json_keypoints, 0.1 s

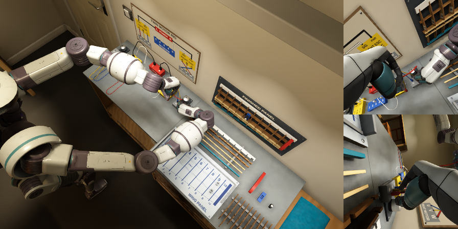R 852 -365 53, 50 56 -66, -57 79 23, 10, tips 21 37 153, 23 80 155, 9 54 93. L 784 -322 233, -1 1 -100, -100 -1 1, 0, tips 24 -50 134, 28 -66 136, 8 -56 78. Base. Camera 286 -821 1421, 30 31 -90, 70 -71 -1
{"right": {"points": [791.8, -431.4, 132.5, 860.9, -376.5, 49.8, 843.7, -352.8, 56.6], "thumb": [21.2, 36.6, 153.0], "index": [23.4, 79.9, 154.7], "middle": [8.6, 54.2, 93.0]}, "left": {"points": [785.3, -322.4, 352.5, 774.5, -321.8, 232.6, 794.5, -321.6, 232.5], "thumb": [24.1, -49.9, 134.4], "index": [27.7, -65.6, 135.6], "middle": [8.5, -56.2, 78.3]}, "base": [0.0, 0.0, 0.000]}

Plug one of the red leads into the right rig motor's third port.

{"right": {"points": [790.4, -430.9, 144.5, 859.7, -376.4, 61.7, 842.2, -352.1, 68.7], "thumb": [20.6, 36.7, 153.1], "index": [22.5, 80.8, 155.0], "middle": [8.6, 54.4, 92.3]}, "left": {"points": [785.0, -322.2, 352.6, 774.2, -321.7, 232.7, 794.2, -321.5, 232.5], "thumb": [26.2, -64.5, 125.9], "index": [30.2, -52.3, 127.8], "middle": [8.5, -55.5, 78.6]}}
